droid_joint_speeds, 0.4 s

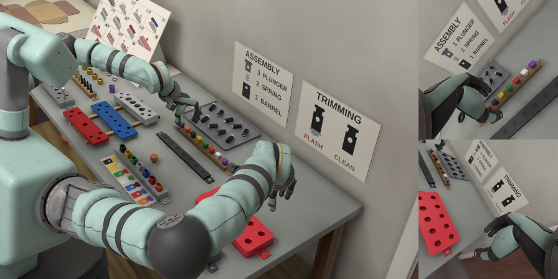R joints 68 125 -56 119 122 -51 23, 452 -426 193, 0 -1 -100, 99 17 0, 37, tips 13 14 105, 18 65 105, 3 64 106. L joints 103 43 -80 94 85 -83 94, 601 19 108, -1 1 -100, -98 18 1, 42, tips 12 -13 105, 17 -68 106, 3 -67 106. Torso joints 160. Base. Camera -229 -843 934, 59 55 -60, 69 -72 3

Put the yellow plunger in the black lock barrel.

[0.00, 0.00, 0.00, 0.01, 0.00, 0.00, 0.00, 0.53, 0.000, 0.000, 0.000, 0.000, 0.000, 0.000, 0.000, 0.000, 0.000, -0.16, -0.28, 0.00, -0.55, -0.20, 0.27, -0.34, 0.58, 0.000, -0.005, -0.001, 0.000, 0.005, -0.001, 0.000, 0.006, -0.001, 0.000, 0.000, 0.000, 0.000]
